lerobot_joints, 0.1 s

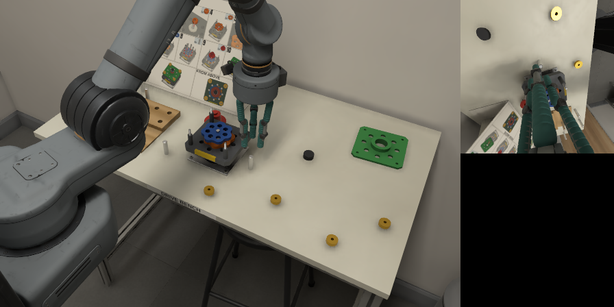R joints 13 1 40 110 -9 35 40, 559 -125 91, 0 0 -100, -89 -45 0, 29. Torso joints 844. Base. Camera -147 -461 781, 63 36 -69, 49 -87 0
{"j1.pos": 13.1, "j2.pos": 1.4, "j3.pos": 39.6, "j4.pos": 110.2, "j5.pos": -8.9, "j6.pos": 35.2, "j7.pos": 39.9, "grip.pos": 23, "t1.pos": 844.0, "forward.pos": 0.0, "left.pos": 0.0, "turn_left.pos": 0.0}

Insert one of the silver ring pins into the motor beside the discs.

{"j1.pos": 12.7, "j2.pos": 1.7, "j3.pos": 41.1, "j4.pos": 110.9, "j5.pos": -8.5, "j6.pos": 32.1, "j7.pos": 41.2, "grip.pos": 19, "t1.pos": 844.1, "forward.pos": 0.0, "left.pos": 0.0, "turn_left.pos": 0.0}
